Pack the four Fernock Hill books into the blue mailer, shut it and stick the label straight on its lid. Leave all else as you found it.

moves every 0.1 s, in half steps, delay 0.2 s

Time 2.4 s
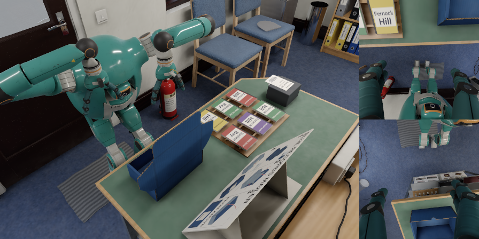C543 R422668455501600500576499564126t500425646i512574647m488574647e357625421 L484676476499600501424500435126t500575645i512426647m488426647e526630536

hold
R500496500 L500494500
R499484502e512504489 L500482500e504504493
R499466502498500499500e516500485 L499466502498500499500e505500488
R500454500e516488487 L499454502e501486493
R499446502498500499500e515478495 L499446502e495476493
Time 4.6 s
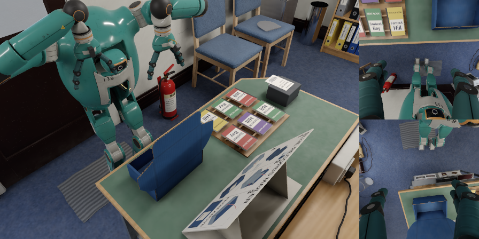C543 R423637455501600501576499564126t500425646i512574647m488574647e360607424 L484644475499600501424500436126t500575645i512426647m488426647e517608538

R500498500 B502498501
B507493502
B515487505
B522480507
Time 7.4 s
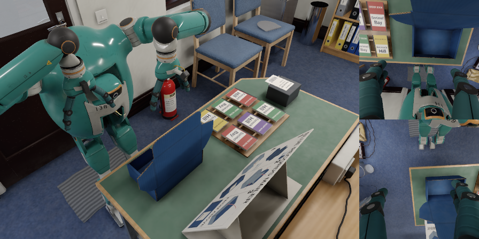C543 R430637405501600501571499571126t500425646i512574647m488574647e371607368 L490644431499600501429500429126t500575645i512426647m488426647e517608496

hold
hold
hold
hold
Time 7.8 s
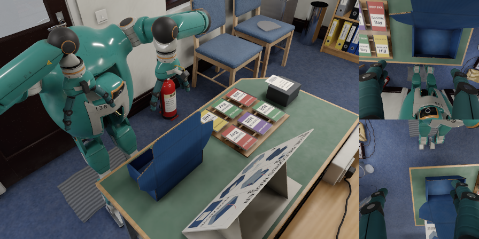C543 R430637405501600501571499571126t500425646i512574647m488574647e371607369 L490644431499600501429500429126t500575645i512426647m488426647e517608496

hold
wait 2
L514520516499500498500t500495500i500505500m500505500e510494526
L531540534e521500552
L546554548497500497500t500495500i500505500m500505500e528516566
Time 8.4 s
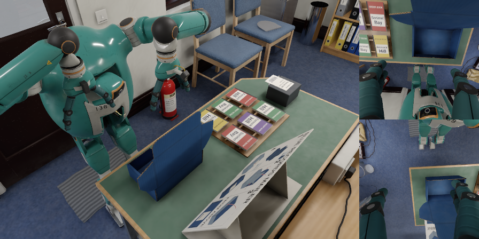C543 R430637405501600501571499571126t500425646i512574647m488574647e371607369 L490644431499600501429500429126t500575645i512426647m488426647e517608498

L550560552497498497500t500496500i500504500m500504500
L551564556497498497500t500495502i500504501m500504501
L551566554497500497500t500499500i500501500m500501500
L551564554497500497500t500496501i500504501m500504501
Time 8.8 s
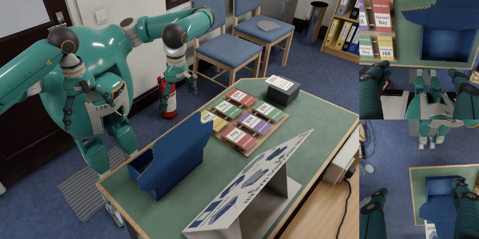C543 R430637405501600501571499571126t500425646i512574647m488574647e371607369 L499656442502600499430500428117t500568646i512433647m488433647e523613513

L551564556497500497500t500489502i500509502m500509502
L551564556496498495500t500499500i500501500m500501500
L551564556498498495500t500504498i500496498m500496498
L551564554498500496500
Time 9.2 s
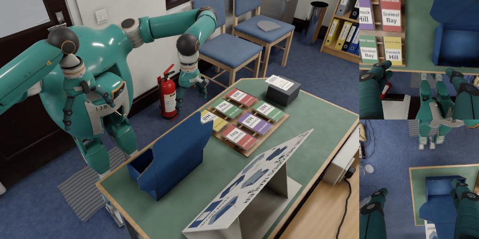C543 R430637405501600501571499571126t500425646i512574647m488574647e371607369 L510670453504600496430499428104t500561648i512439648m488439648e526619530

L551564554497500497500i500497499m500497499
L549562555496498495500
L544556550
L535546539498500496500
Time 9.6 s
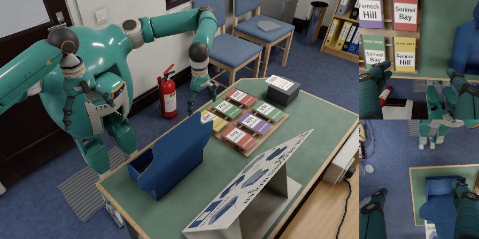C543 R430637405501600501571499571126t500425646i512574647m488574647e371607369 L521684465507600493431500428115t500567645i512434646m488434646e525623545

L525534526
L513516514
L506504504
hold
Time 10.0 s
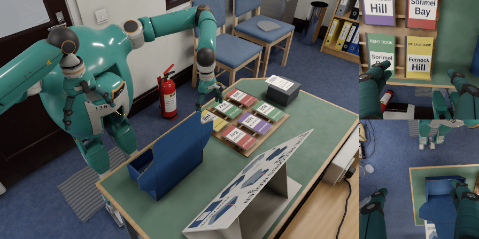C543 R430637405501600501571499571126t500425646i512574647m488574647e371607369 L528693473509599492431500428116t500567645i512434647m488434647e524625551

hold
L501520497t500494500i500504500m500504500
L503542497t500486500i500512500m500512500
L503556497i500512500m500512500
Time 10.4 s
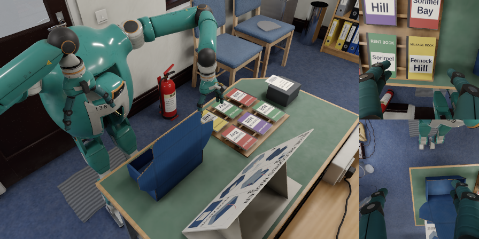C543 R430637405501600500571499571126t500425646i512574647m488574647e371607369 L529695473509599492431500428113t500565645i512435647m488435647e524626551

L502554495i500512500m500512500
L501546497t500496500i500512500m500512500
L502532499t500497500i500511500m500511500
L500516500t500495500i500505500m500505500
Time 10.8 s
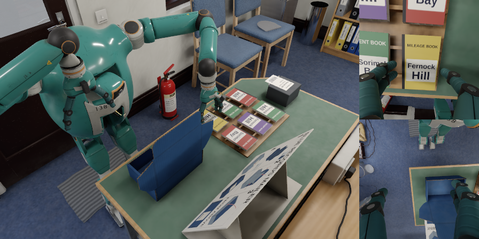C543 R430637405501600501571499571126t500425646i512574647m488574647e371607369 L529706472508599492431500428086t500553645i512450647m488450647e525631549

Lt500493500i500501500m500504500
L498502501498500501500t500498501i500504500m500504500
Lt500493501i500511500m500510500
Lt500487500i500515499m500515499
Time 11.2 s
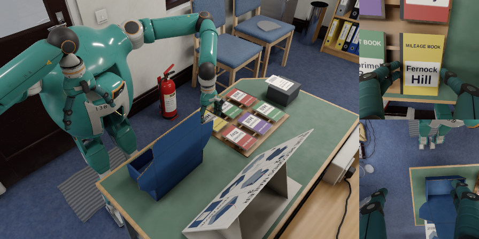C543 R430637405501600501571499571126t500425646i512574647m488574647e371607369 L529708472509599492431500428079t500550646i512454647m488454647e525632549

L500496500t500486499i500513499m500513499
L500472500t500481498i500516498m500516498
L498442496
L491418484t500481499
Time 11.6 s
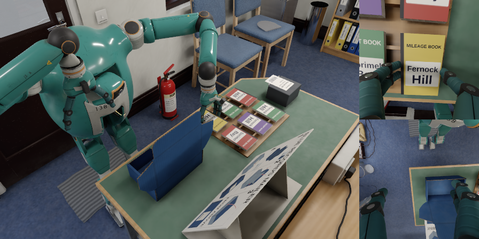C543 R430637405501600501571499571126t500425646i512574647m488574647e371607368 L529706472508599492431500428077t500551646i512457647m488457646e525631550

L481414467
L467432440500502500500
L452458423500504500500
L441478417e512502409
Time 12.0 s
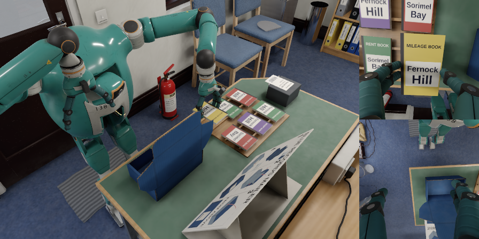C543 R430637405501600500571499571126t500425646i512574647m488574647e371607369 L525689465509599491431499428077t500551645i512457646m488457646e526626544

L436490417
L433498418
L431500419
L431502419
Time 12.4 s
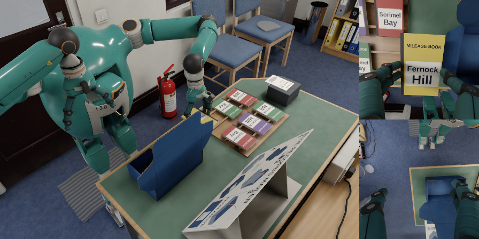C543 R430637405501600500571499571126t500425646i512574647m488574647e371607368 L512687447509599491430500429077t500551645i512457646m488457646e527628524

L433502418
L433502418
L431502419
L432502421
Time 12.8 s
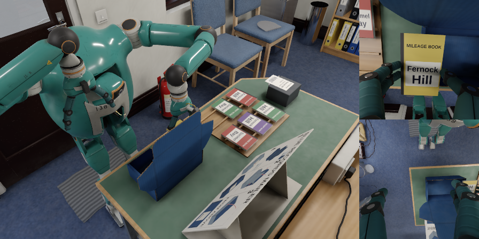C543 R430637405501600500571499571126t500425646i512574647m488574647e371607368 L497687430509599491430500429077t500551645i512457646m488457646e523630502

L436502426
L449502440
L462500455
L480500476
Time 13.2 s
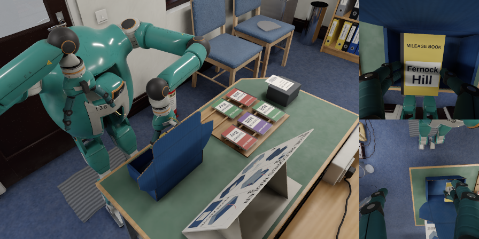C543 R430637405501600500571499571126t500425646i512574647m488574647e371607368 L484687414509599492430500429077t500551645i512457646m488457646e514631484

L492500493
hold
hold
L500530500
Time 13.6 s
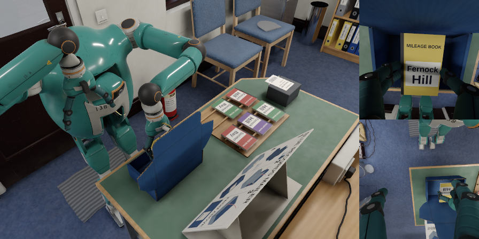C543 R430637405501600501571499571126t500425646i512574647m488574647e371607368 L481688411509599491430500429077t500551645i512457646m488457646e512631481

L499562498
L500586500
L502588499
L500574500
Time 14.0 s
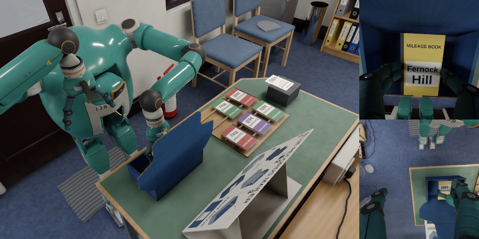C543 R430637405501600501571499571126t500425646i512574647m488574647e371607368 L481699411509599491430500429077t500551645i512457646m488457646e512637481

L500550500
L500524500
hold
hold
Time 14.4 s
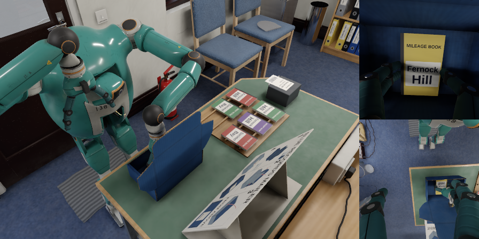C543 R430637405501600500571499571126t500425646i512574647m488574647e371607368 L481710411509599491430500429077t500551645i512457646m488457646e511644481

Lt500491500i500508500m500508500
Lt500499500i500500501m500500501
L500498500t500501500i500498500m500498500
L500490500t500502500i500497500m500497500
L500462500500500500500t500503500i500497500m500496500
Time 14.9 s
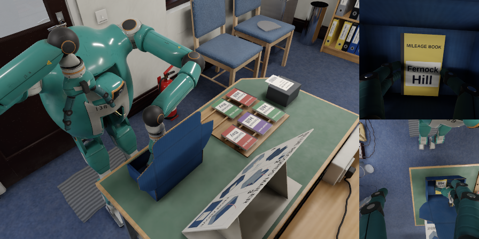C543 R430637405501600501571499571126t500425646i512574647m488574647e371607368 L481710411509599491430500429079t500552645i512456647m488456647e511644481

L500432500t500507500i500491500m500490500
L502408504t500512500i500483500m500483500
L509402509i500482500m500483500
L528422533t500507500i500488499
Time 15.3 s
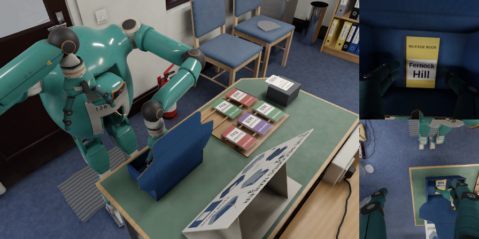C543 R430637405501600501571499571126t500425646i512574647m488574647e371607368 L481700411509599491430500429091t500557645i512449647m488449647e512637482

L551454560t500504500
L566482578
L571496584
L571500584
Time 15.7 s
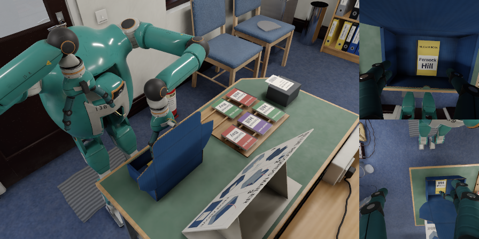C543 R430637405501600501571499571126t500425646i512574647m488574647e371607368 L488686420509599491430500429115t500567645i512434647m488435647e519630494

L570502583e529488599
L570502583
L571502584
L572502586
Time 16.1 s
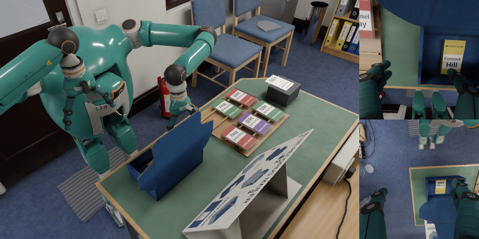C543 R430637405501600501571499571126t500425646i512574647m488574647e371607368 L504686438509599491430500429116t500567645i512434646m488435647e526628515

L570502583
L570504583
L569504581
L572506582
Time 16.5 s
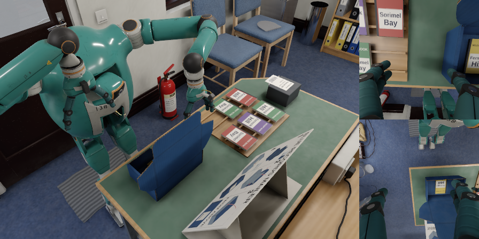C543 R430637405501600501571499571126t500425646i512574647m488574647e371607368 L519686456508599491430500429116t500567645i512434646m488435647e527627537

L572508582500498500500
L573510584
L572510582502498499500
L572510582502498499500
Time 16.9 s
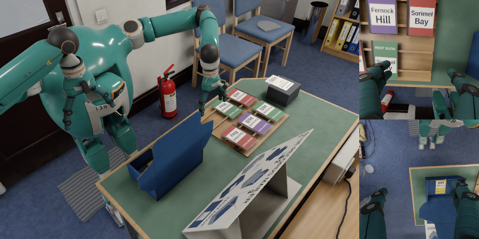C543 R430637405501600501571499571126t500425646i512574647m488574647e371607368 L534688474508599491430499428116t500567645i512434646m488435647e522623555

L571510580500498500500
L572510582500498500500
L572510582
L571510580502498499500
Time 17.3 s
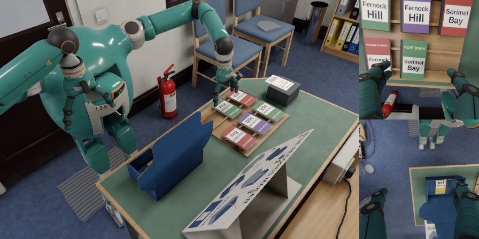C543 R430637405501600501571499571126t500425646i512574647m488574647e371607368 L550690491508599491431499428116t500567645i512434646m488435647e517620566

L567510575
L552508562500498500500
L538504545e494492507
L519502522e498494501
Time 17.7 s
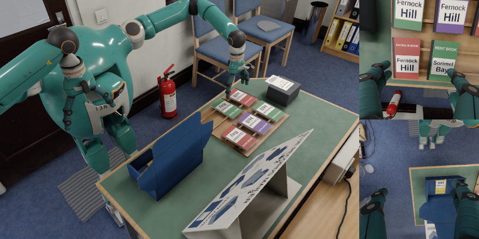C543 R430637405501600501571499571126t500425646i512574647m488574647e371607368 L565692508508599492432500427116t500567645i512434646m488435647e514619571

Le498494501
hold
hold
L501522497t500494500i500505500m500503500
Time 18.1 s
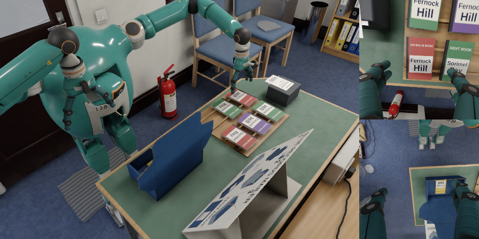C543 R430637405501600500571499571126t500425646i512574647m488574647e371607368 L568693512509599491432499427116t500567645i512434646m488435647e514618571

L503544497t500486500i500513500m500511500
L501558497i500513500m500511500
L501558497t500492500i500512500m500511500
L499550498t500496500i500513500m500511500
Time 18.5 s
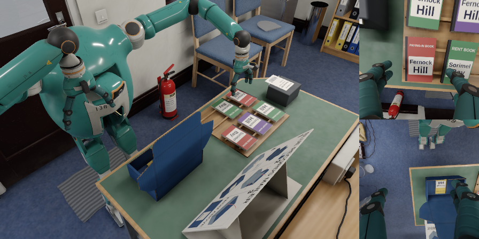C543 R430637405501600501571499571126t500425646i512574647m488574647e371607368 L569698512509599492432500426099t500558646i512442646m488441647e516621569

L500534500t500497500i500506500m500511500
L500518500t500495500i500505500m500504500
Lt500492500i500499500m500504500
Lt500500501i500503500
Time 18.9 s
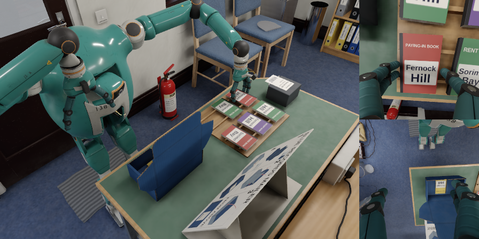C543 R430637405501600501571499571126t500425646i512574647m488574647e371607368 L568708511508599492432500426081t500552646i512454646m488454647e517624568

Lt500494501i500509500m500508500
Lt500488500i500515499m500513499
Lt500485499m500513499
L500494500t500481498i500516498m500515498
L499468498m500515498
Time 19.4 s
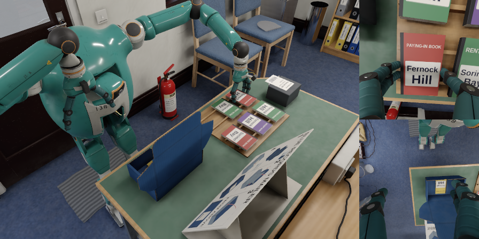C543 R430637405501600501571499571126t500425646i512574647m488574647e371607368 L568708511509599491432500426077t500551646i512457646m488457647e517624568

L496438495
L479422479
L460428454
L444452435500502500500
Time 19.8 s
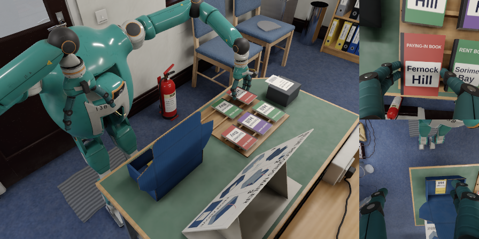C543 R430637405501600500571499571126t500425646i512574647m488574647e371607368 L568699511509599492432500426077t500551645i512457646m488457647e515620570

L432476421
L427488416
L427490416500502500500
L426492417
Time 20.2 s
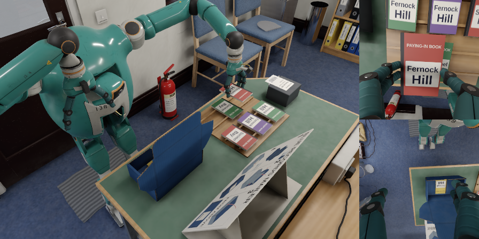C543 R430637405501600501571499571126t500425646i512574647m488574647e371607368 L555690496509599491432500427077t500551645i512457646m488457647e517620566

L426490417e525510447
L427490416500502500500
L428490418
L427492416499502503500
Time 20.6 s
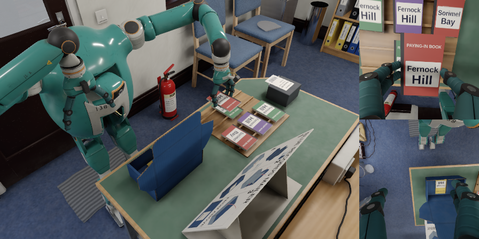C543 R430637405501600500571499571126t500425646i512574647m488574647e371607368 L539688478509599492431500428077t500551645i512457646m488457647e523623555

L427492416499502503500
L427494416
L427498416e508510406
L427500416
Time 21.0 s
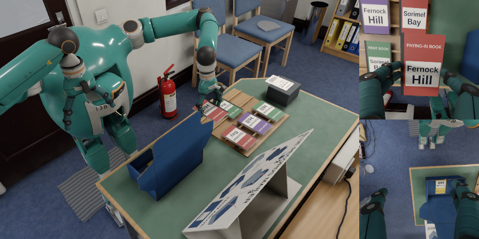C543 R430637405501600500571499571126t500425646i512574647m488574647e371607368 L523687460508599492430500429077t500551645i512457646m488457647e527627537

L429500416
L427504415
L428502414
L429502416
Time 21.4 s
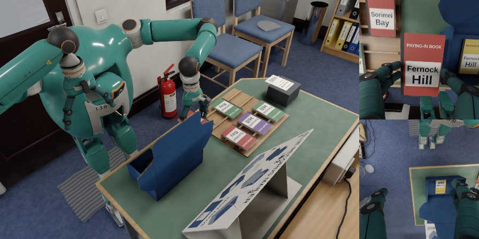C543 R430637405501600500571499571126t500425646i512574647m488574647e371607369 L507687442508599492430500429077t500551645i512457646m488457647e526629515

L427502416
L428502418
L432500421
L444500435
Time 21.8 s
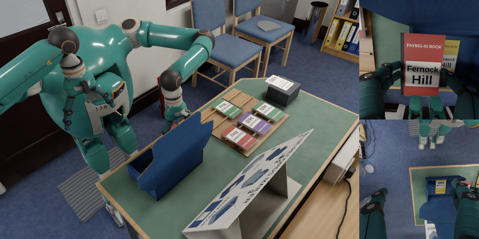C543 R430637405501600500571499571126t500425646i512574647m488574647e371607369 L492687424508599492430500429077t500551645i512457646m488457647e519631493

L461502452
L480502474
hold
L500498500
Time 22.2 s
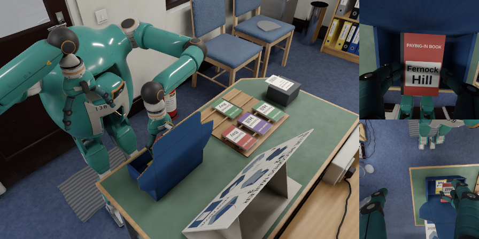C543 R430637405501600500571499571126t500425646i512574647m488574647e371607369 L481688411508599492430500429077t500551645i512457646m488457647e512632481

hold
L500504500
L500528500
L500558500
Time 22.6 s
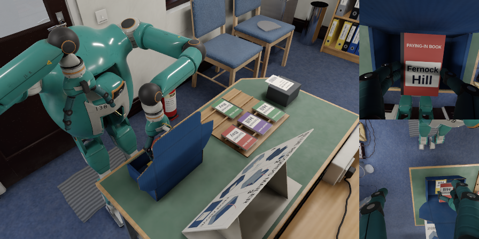C543 R430637405501600501571499571126t500425646i512574647m488574647e371607369 L481688411508599491430500429077t500551645i512457646m488457647e512632481

L500578500
L500582500
L500568500
L500548500499500498500
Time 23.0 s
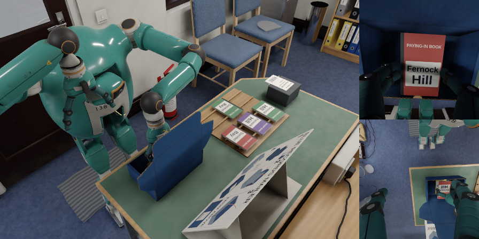C543 R430637405501600501571499571126t500425646i512574647m488574647e371607369 L481701411508599492430500429077t500551645i512457646m488457647e511640481

L500522500
L500508500
hold
hold
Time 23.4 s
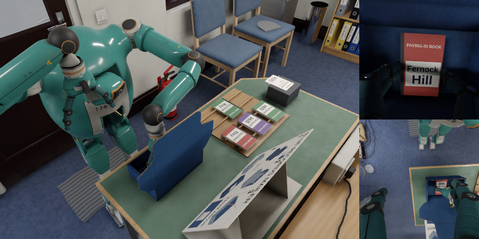C543 R430637405501600501571499571126t500425646i512574647m488574647e371607369 L481709411509599491430500429077t500551645i512457646m488457647e511643481

L500498500t500486499i500512499m500511499
L500496500t500495500i500504500m500504500
L500494500t500501500i500499500m500499500
L500490500t500502500i500498500m500498500
L500466500t500503500i500497500m500497500
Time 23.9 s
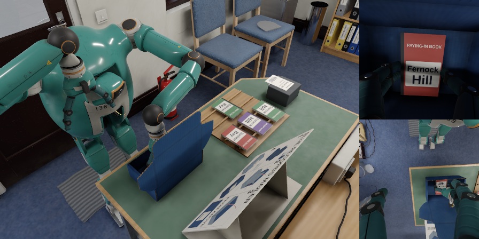C543 R430637405501600501571499571126t500425646i512574647m488574647e371607369 L481709411509599491430500429078t500552645i512457646m488457647e511643481

L500436500t500504500i500496500m500496500
L502412504t500510500i500486500m500486500
L508406512t500513500i500482500m500481500
L529428535t500510500i500484500m500484500
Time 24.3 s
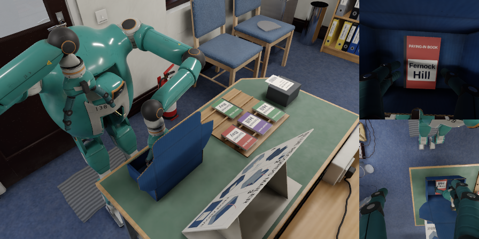C543 R430637405501600501571499571126t500425646i512574647m488574647e371607369 L481699411509599491430500429086t500556645i512453646m488453647e512636482

L551458560t500506500
L564484574i500496500
L566496578
L567500580t500499500
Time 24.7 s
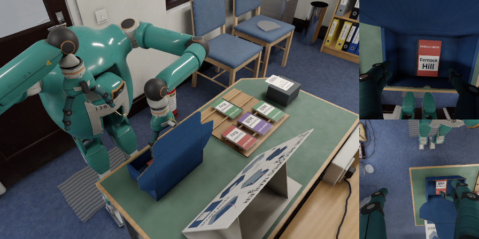C543 R430637405501600501571499571126t500425646i512574647m488574647e371607369 L489686420509599491430500429116t500568645i512435647m488435647e519630494

L567500582
L569502581
L568502579
L570502578e510484594
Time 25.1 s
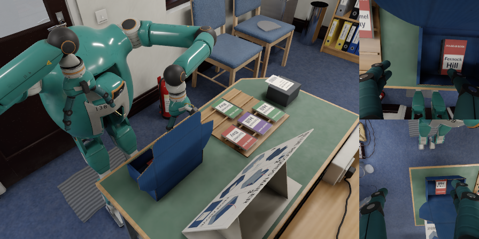C543 R430637405501600501571499571126t500425646i512574647m488574647e370607369 L503686437509599491430500429116t500567645i512434647m488435647e526630515

L571502575
L580504565
L587506553
L594508539
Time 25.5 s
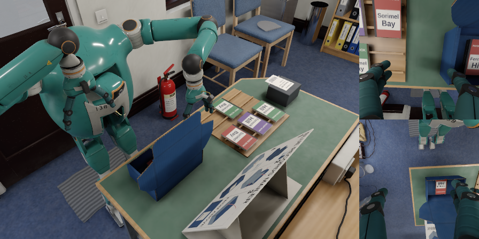C543 R430637405501600501571499571126t500425646i512574647m488574647e371607368 L518687454509599491430500429116t500567645i512434647m488435647e527627534

L600510527
L604512517
L605512514
L603512511
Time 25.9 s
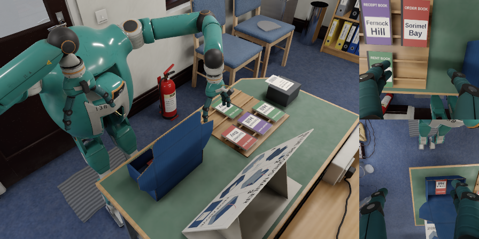C543 R430637405501600501571499571126t500425646i512574647m488574647e371607368 L539688461508599491430499429116t500567645i512434647m488435647e526628541

L603510509
L599512510
L594510508
L576508508
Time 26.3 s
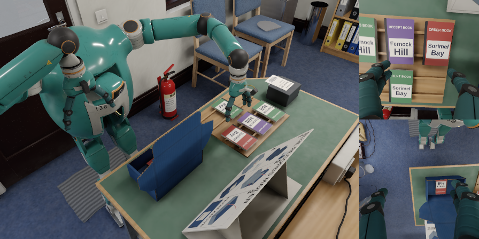C543 R430637405501600500571499571126t500425646i512574647m488574647e371607368 L562691464508599491430499429116t500567645i512434647m488435647e527631536

L553506505
L527502501
hold
L500500500
